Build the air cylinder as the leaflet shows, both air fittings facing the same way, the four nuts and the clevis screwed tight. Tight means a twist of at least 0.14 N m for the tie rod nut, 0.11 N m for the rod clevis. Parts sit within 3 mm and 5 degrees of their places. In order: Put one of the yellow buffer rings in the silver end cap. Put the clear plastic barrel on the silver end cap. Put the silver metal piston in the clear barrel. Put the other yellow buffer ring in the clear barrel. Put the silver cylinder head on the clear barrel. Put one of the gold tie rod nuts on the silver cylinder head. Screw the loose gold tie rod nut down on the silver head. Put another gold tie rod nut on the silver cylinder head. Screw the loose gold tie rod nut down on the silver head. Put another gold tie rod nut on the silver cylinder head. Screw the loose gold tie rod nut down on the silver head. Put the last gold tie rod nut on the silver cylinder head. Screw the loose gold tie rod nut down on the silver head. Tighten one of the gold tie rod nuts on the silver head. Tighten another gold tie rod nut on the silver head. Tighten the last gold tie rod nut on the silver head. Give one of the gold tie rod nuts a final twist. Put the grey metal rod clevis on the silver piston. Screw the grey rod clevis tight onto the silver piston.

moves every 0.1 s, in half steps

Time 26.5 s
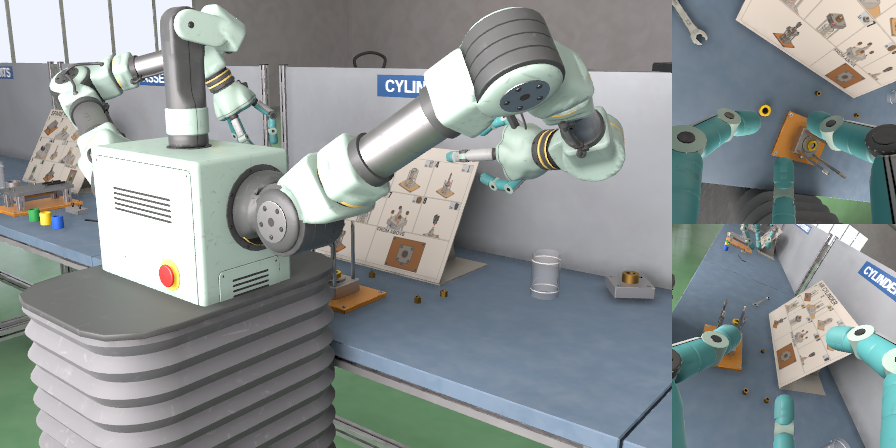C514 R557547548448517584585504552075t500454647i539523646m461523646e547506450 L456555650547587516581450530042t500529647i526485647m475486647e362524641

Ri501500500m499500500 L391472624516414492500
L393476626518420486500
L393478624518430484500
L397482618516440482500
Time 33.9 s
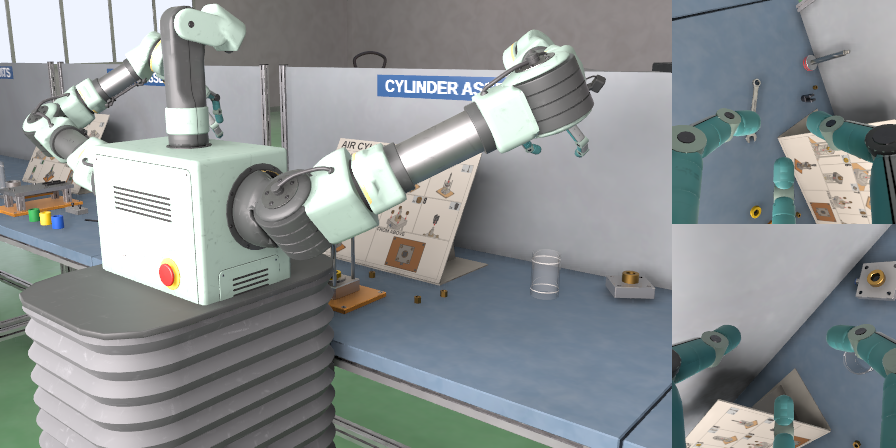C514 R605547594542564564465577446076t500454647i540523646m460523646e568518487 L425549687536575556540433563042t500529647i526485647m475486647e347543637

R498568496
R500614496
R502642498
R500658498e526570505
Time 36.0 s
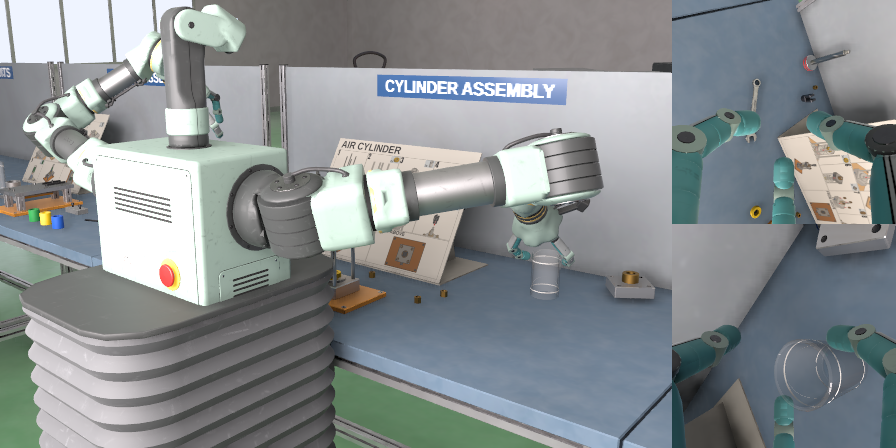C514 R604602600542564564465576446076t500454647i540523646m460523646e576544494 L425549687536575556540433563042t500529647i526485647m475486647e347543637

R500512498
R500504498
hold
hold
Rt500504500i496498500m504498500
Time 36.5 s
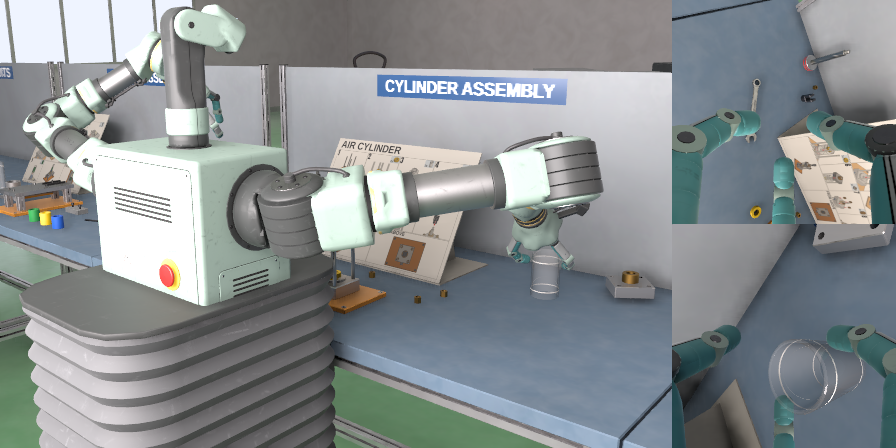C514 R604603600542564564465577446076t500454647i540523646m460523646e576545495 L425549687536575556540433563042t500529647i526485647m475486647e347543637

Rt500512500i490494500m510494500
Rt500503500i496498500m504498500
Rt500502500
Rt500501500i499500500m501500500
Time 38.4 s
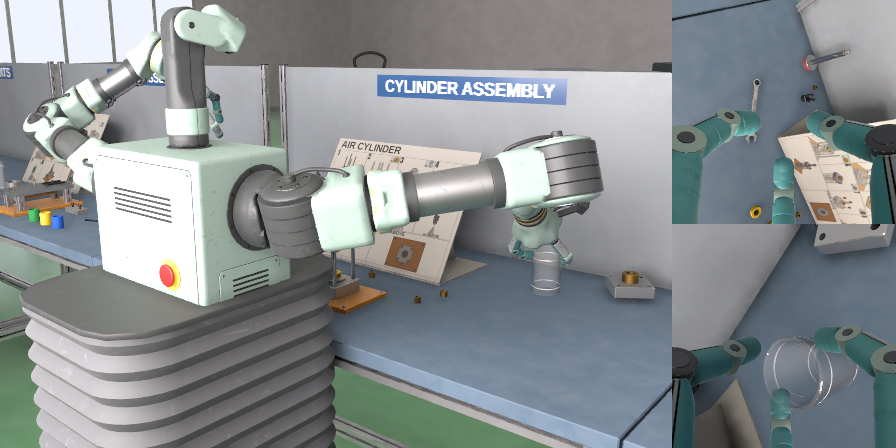C514 R604601600542564564465577446053t500471645i534515646m467516646e576544495 L425549687536575556540433563042t500529647i526485647m475486647e347543637

R468420499492488502500e488438500
R440406499488480502500e482422500
R408402500482470504500e478420500
R386408502480460504500e476424501
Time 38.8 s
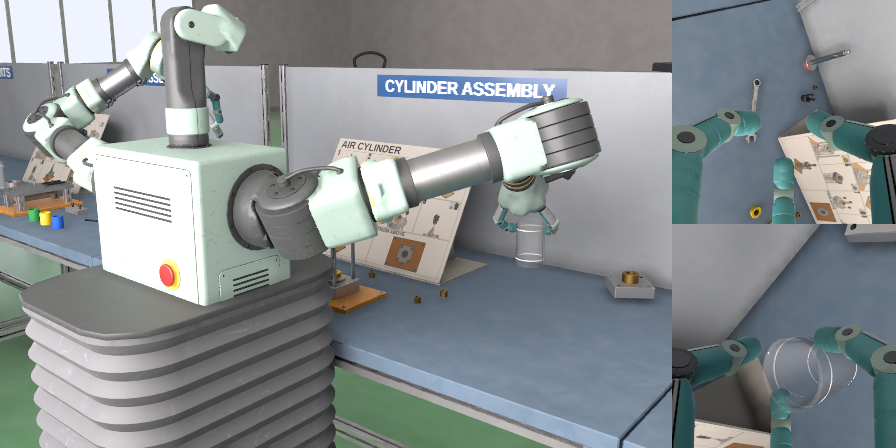C514 R593586600533570564472571436053t500471645i534515646m467515646e574532493 L425549686536574556540433563042t500529647i526485647m475486647e347543637

R372414503478452504500
R368420503480446506500
R364426503482442506500
R364432501486440508500
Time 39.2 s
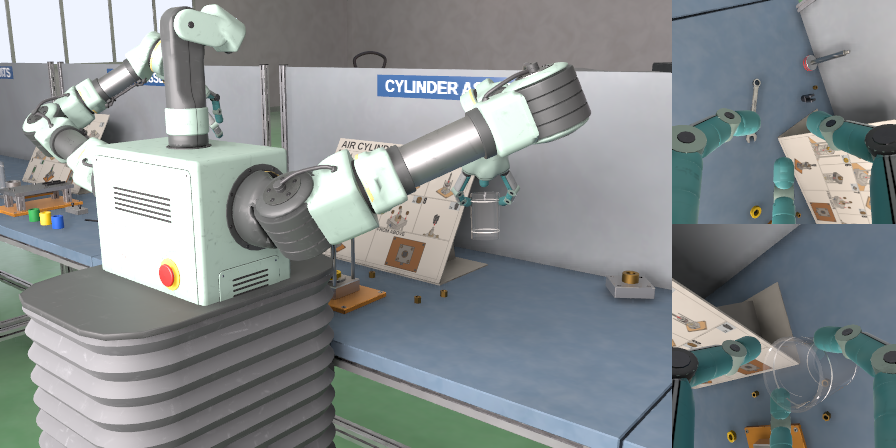C514 R569572601510578562494562422053t500471645i534515646m467515646e569521494 L425549687536575556540433563042t500529647i526485647m475486647e347543637

R364438501490438508500
R364444501494436508500
R364448503500436508500
R362452503504436510500
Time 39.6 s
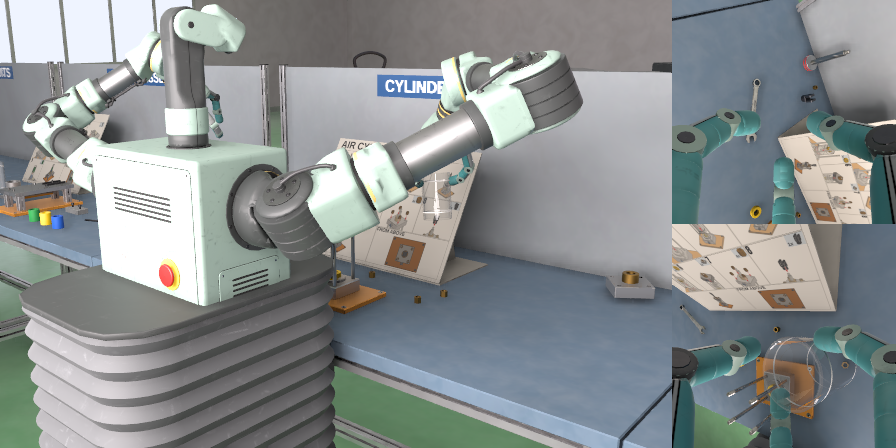C514 R547564601487580559518560422053t500471645i534515646m467515646e568518497 L425549687536575556540433563042t500529647i526485647m475486647e347543637

R358454503508438510500
R354458503512440510500e499504546
R352466503514444510500e497504550
R352476501516450510500
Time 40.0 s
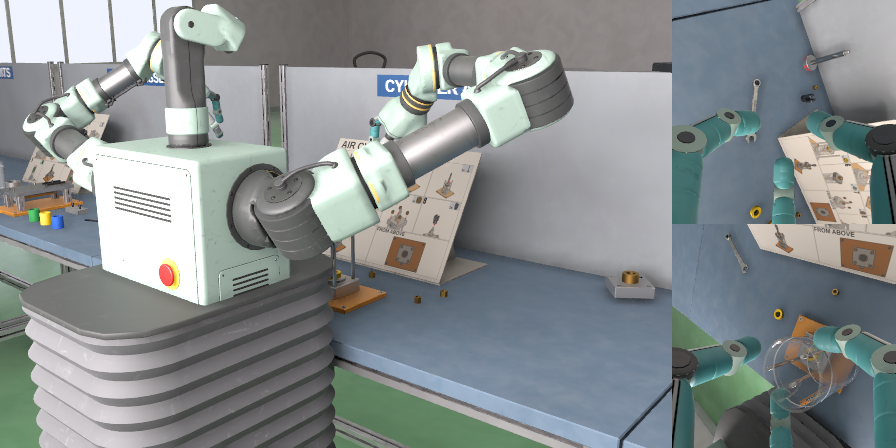C514 R517556602460575553543566439053t500471645i534515646m467515646e567518505 L425549687536575556540433563042t500529647i526485647m475486647e347543637

R362492501514458510500
R380508499514468508500
R416528498510478506500
R452538497508486504500
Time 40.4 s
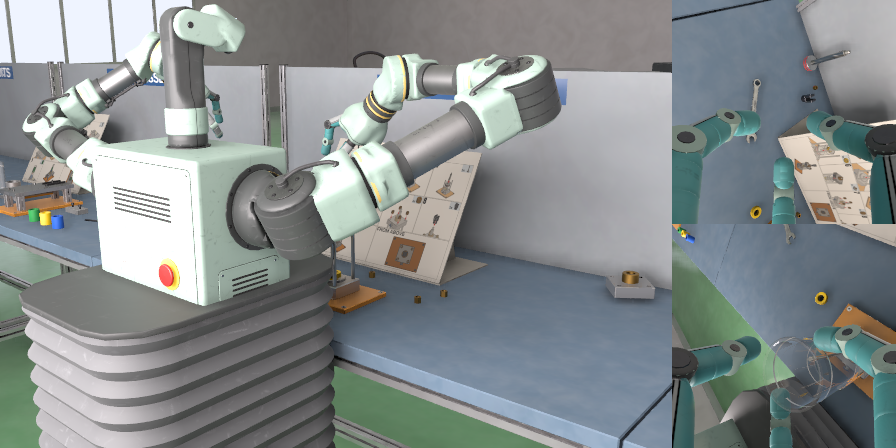C514 R498557603448569549550572452053t500471645i534515646m467515646e567519514 L425549687536575556540433563042t500529647i526485647m475486647e347543637

R480530498504492504500
R494514498
hold
hold
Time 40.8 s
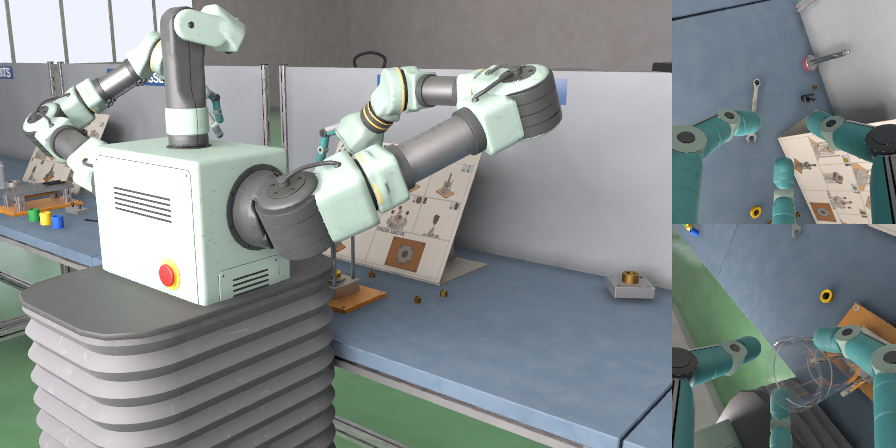C514 R496561603445568549551574455053t500471645i534515646m467515646e567522516 L425549687536575556540433563042t500529647i526485647m475486647e347543637

hold
R500522496
R502548496
R502572496
R502578498500502500500e508528512
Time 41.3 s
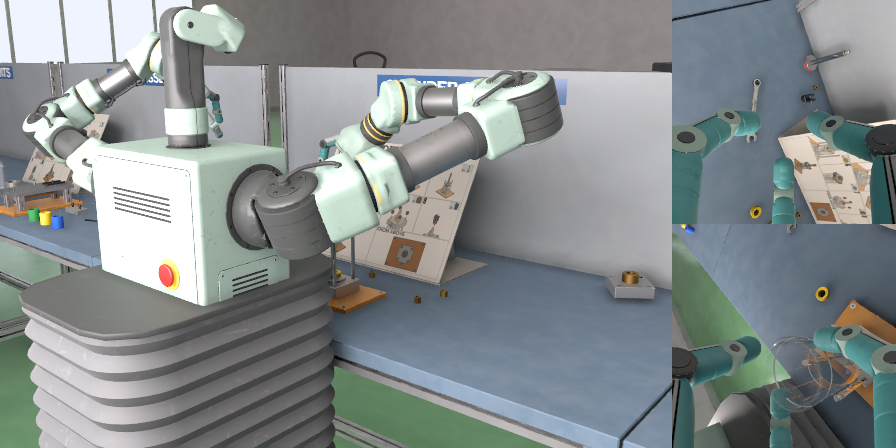C514 R496568603445568549551574455053t500471645i534515646m467515646e569526516 L425549687536574556540433563042t500529647i526485647m475486647e347543637

R500582496
R498580496
R498580496
R500578496
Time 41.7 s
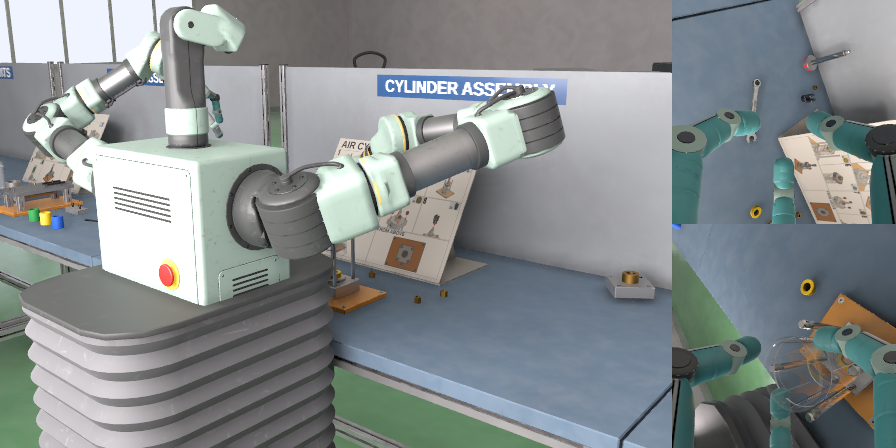C514 R495583603445568549550573454053t500471645i534515646m467515646e570531519 L425549687536575556540433563042t500529647i526485647m475486647e347543637

R500564496
R500548498
R500532498
R500522498
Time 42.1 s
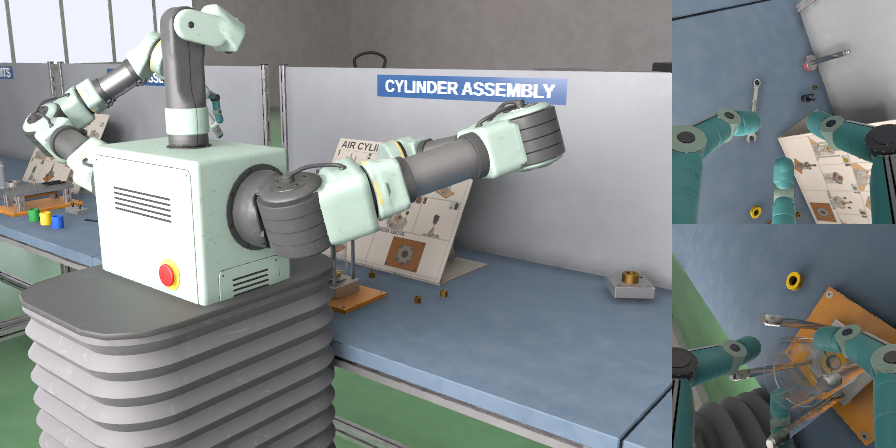C514 R496594603445568549550574455053t500471645i534515646m467515646e571536521 L425549687536575556540433563042t500529647i526485647m475486647e347543637

R500514496
hold
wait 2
Ri489498498m510498498
Rt500495501i494500499m505501499
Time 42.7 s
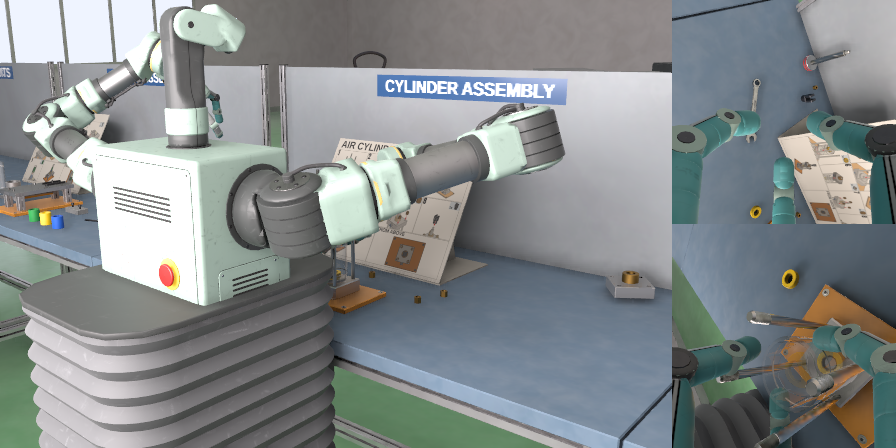C514 R496596603445568549550573454052t500471645i534514646m467514646e571537521 L425549687536574556540433563042t500529647i526485647m475486647e347543637

Rt500485502i504506500m496506500
Rt500480502i510510501m490510501
Rt500483501i511510501m489510501
Rt500491500i508508500m491507500
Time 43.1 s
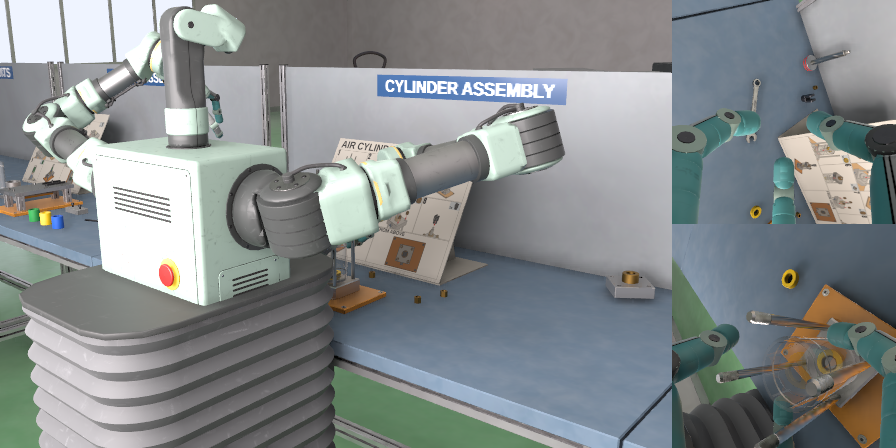C514 R496596603445568549550573454082t500451647i543523647m458524647e571537521 L425549687536575556540433563042t500529647i526485647m475486647e347543637

Ri503504500m496503500
Rm499501500
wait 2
R498470498i500499500
R500442498
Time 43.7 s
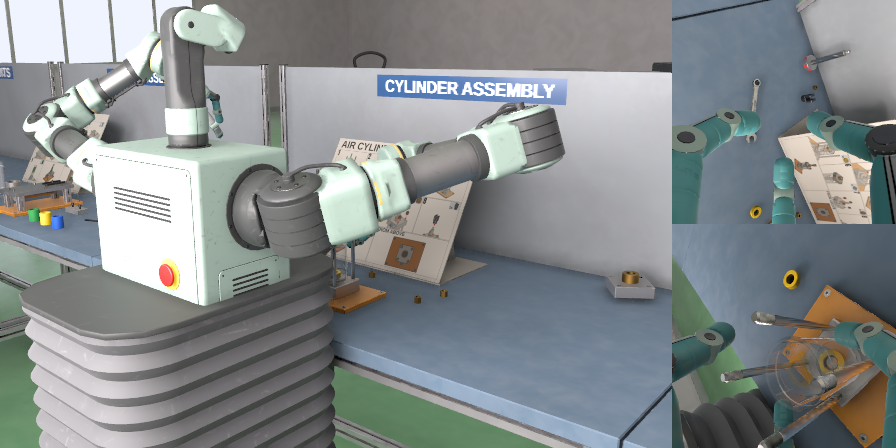C514 R496593603445568549550573454087t500449647i545526647m455525647e571537521 L425549687536575556540433563042t500529647i526485647m475486647e347543637

R500418498e492460486
R498418496
R498440496
hold
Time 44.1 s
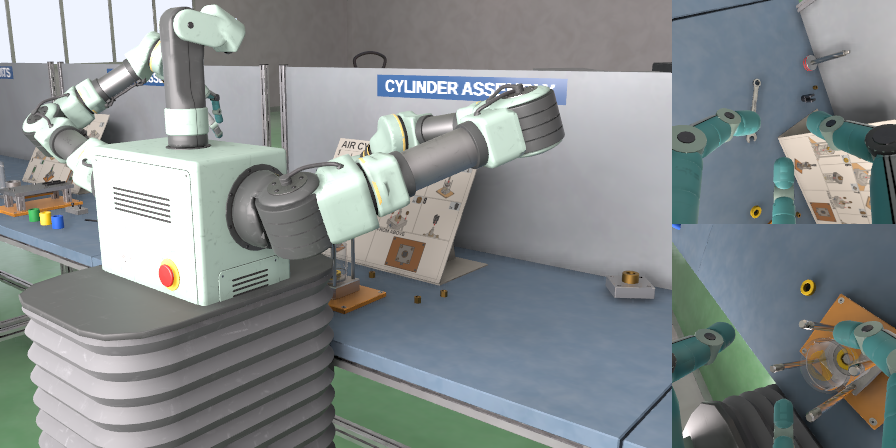C514 R495581603445568549550573454087t500449647i545525647m455525647e570530518 L425549687536574556540433563042t500529647i526485647m475486647e347543637

hold
hold
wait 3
R500498496
R502498496
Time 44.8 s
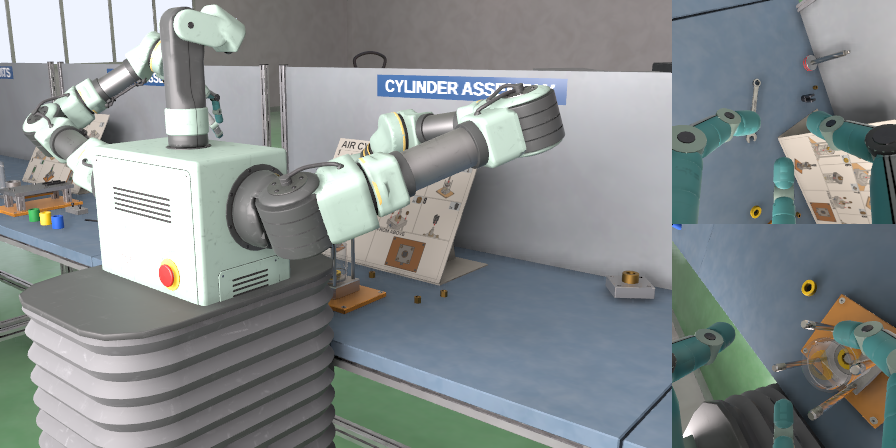C514 R496581603445568549550573454087t500449647i545525647m455525647e570530518 L425549687536575556540433563042t500529647i526485647m475486647e347543637

hold
hold
hold
R500470498
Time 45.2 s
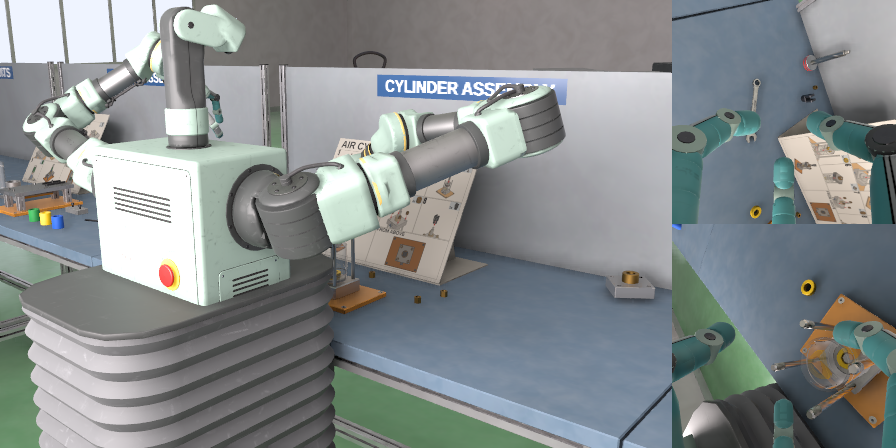C514 R496581602445568549550573454087t500449647i545525647m455525647e570530518 L425549687536575556540433563042t500529647i526485647m475486647e347543637

R498442498
R498426496
R498432496
R500456496
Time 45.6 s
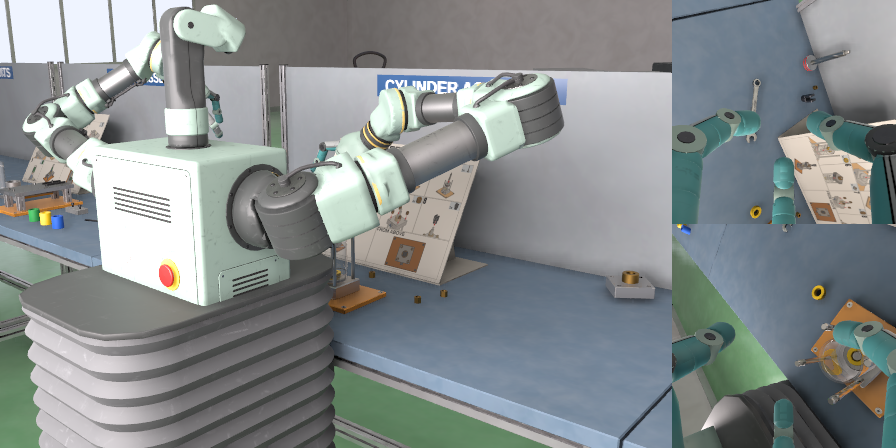C514 R496570602445568549550573454087t500449647i545525647m455525647e569526516 L425549687536575556540433563042t500529647i526485647m475486647e347543637

R500478498
hold
hold
R500498496
hold
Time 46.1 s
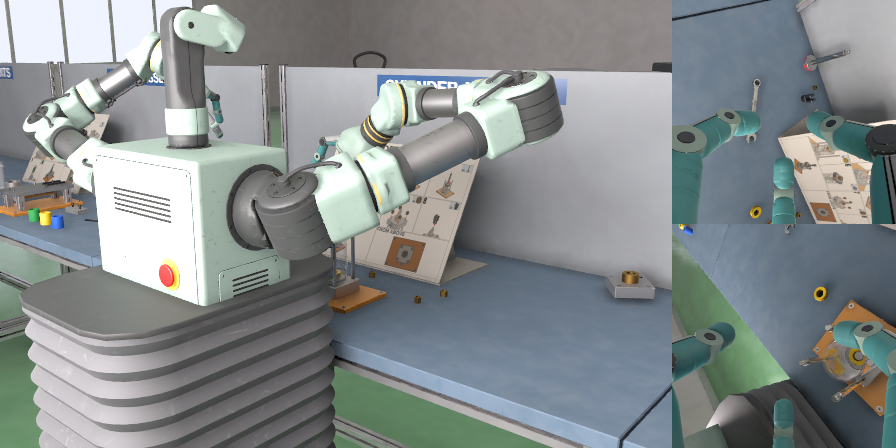C514 R496568603445568549550573454087t500449647i545525647m455525647e568525516 L425549687536575556540433563042t500529647i526485647m475486647e347543637

B498502495
B495506487
B492511477
B489516469
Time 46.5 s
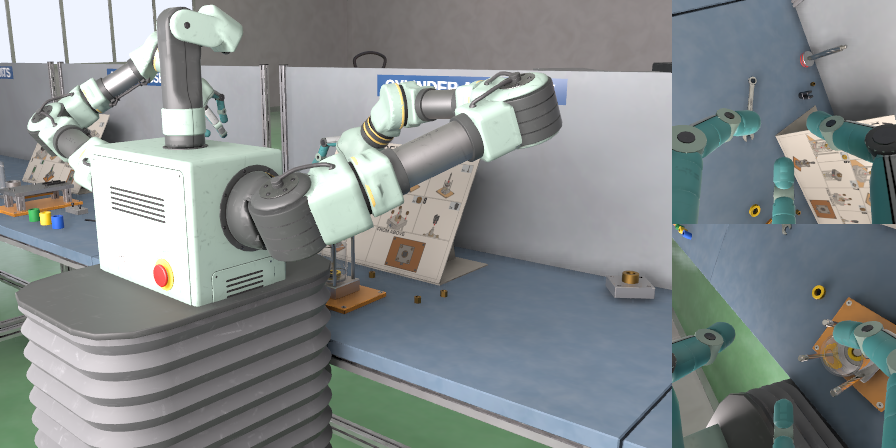C514 R496568600447568551548574453087t500449647i545525647m455525647e565525511 L429549687538575555542433561042t500529647i526485647m475486647e349543640

B486521460
B483525451
B481528444
B479531437
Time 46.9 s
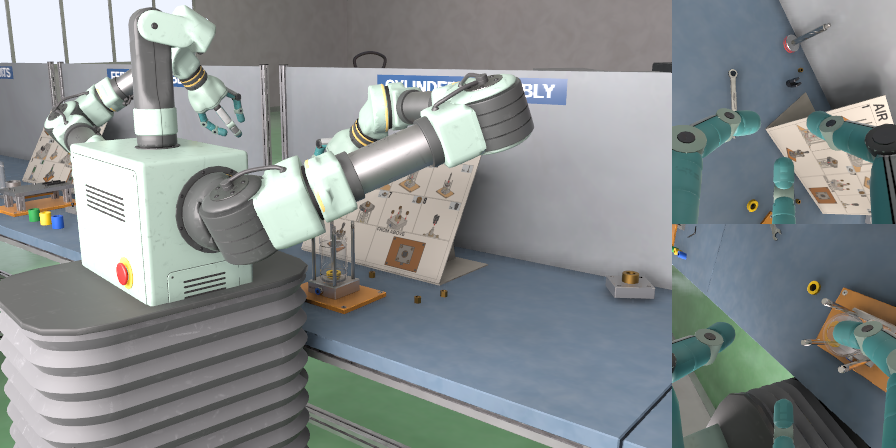C514 R494568594455568558542573446087t500449647i545525647m455525647e550525496 L439549689545574549550433555042t500529647i526485647m475486647e354543654

B478535431
B476538427
B475539423
B474541420
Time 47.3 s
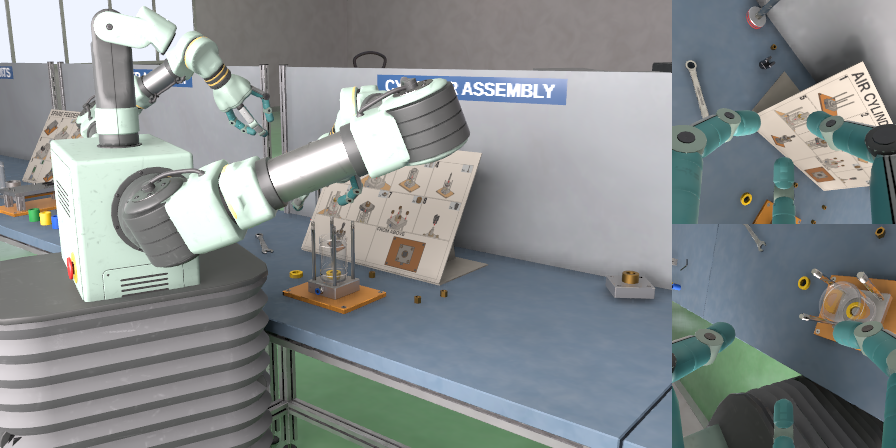C514 R489568584468568566529573439087t500449647i545525647m455525647e523525477 L456549689555575538561433543042t500529647i526485647m475486647e365543673

B473542418
B473542418
B474542418
L500498498 B474541420
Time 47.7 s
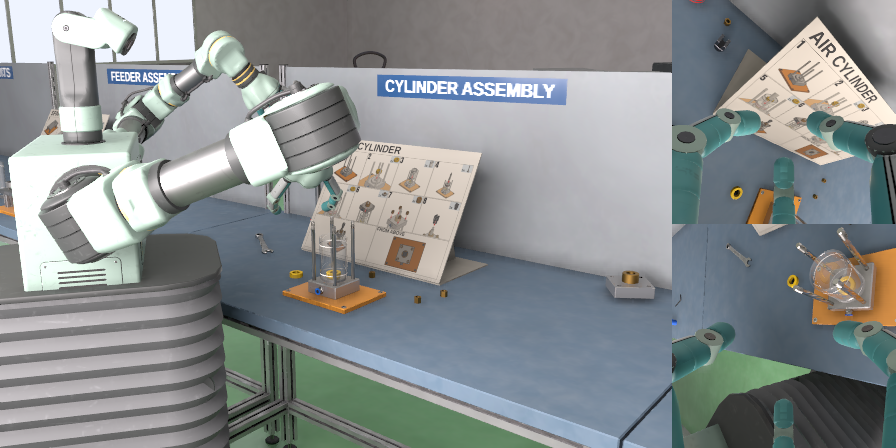C514 R482568576483568572515573434087t500449647i545525647m455525647e488525463 L473549686562574526569433529042t500529647i526485647m475486647e383543691

B475539423
B476537427
B477535432
B479531438
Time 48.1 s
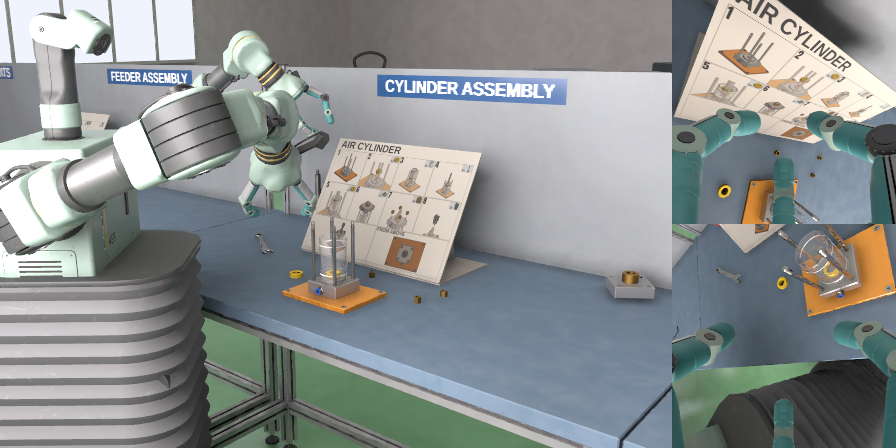C514 R473568569502568573498573432087t500449647i545525647m455525647e454525457 L491549677566575509574433511042t500529647i526485647m475486647e403543703

B482528444
B484524452
B486520460
B489516469
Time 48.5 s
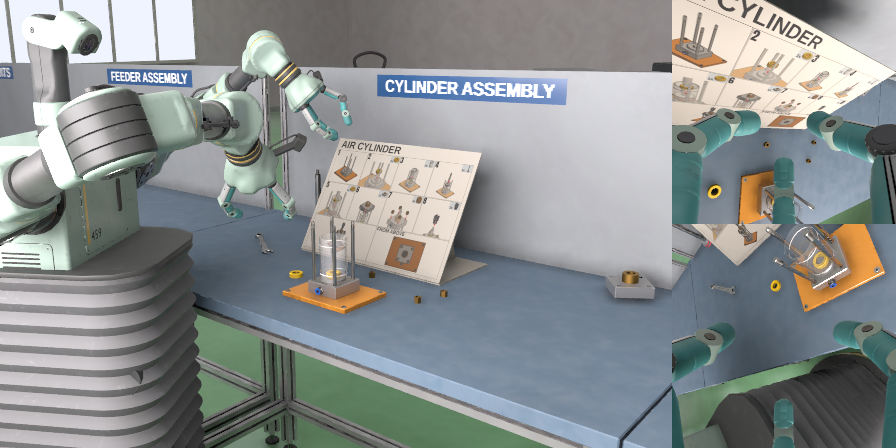C514 R467568565512568572488573433087t500449647i545525647m455525647e432525458 L500549670567575500575433500042t500529647i526485647m475486647e417543709

B492511478
B495506487
hold
hold
